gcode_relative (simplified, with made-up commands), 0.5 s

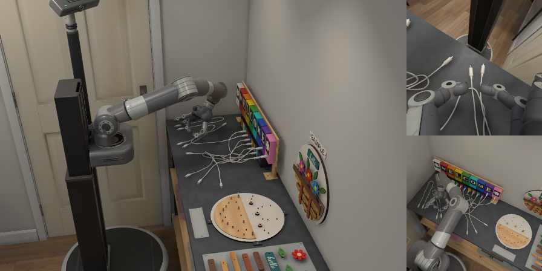R 477 220 913, -57 -23 -79, -49 86 11, 21, tips 0 -24 158, 30 125 157, 0 21 160, -30 125 157. Base. Camera 215 -1890 2144, 13 85 -50, 99 -16 -1

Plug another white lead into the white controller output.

G91 G1 X-6.1 Y-3.3 Z-11.7 A-0.1 B0.0 C0.8 S20.6
